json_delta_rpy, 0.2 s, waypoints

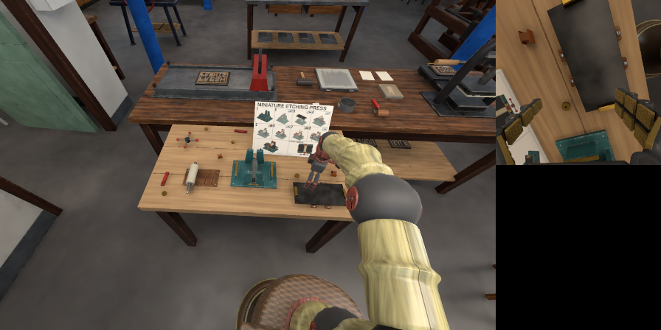R 635 25 92, 9 2 -100, -99 13 -8, 132. Base. Head 13 53. Camera 50 209 899, 58 14 -80, 23 -97 0

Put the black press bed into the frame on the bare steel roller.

{"arm": {"position": {"x": -19.0, "y": -31.8, "z": -12.6}, "rotation": {"roll": -0.9, "pitch": 2.5, "yaw": 8.5}}}
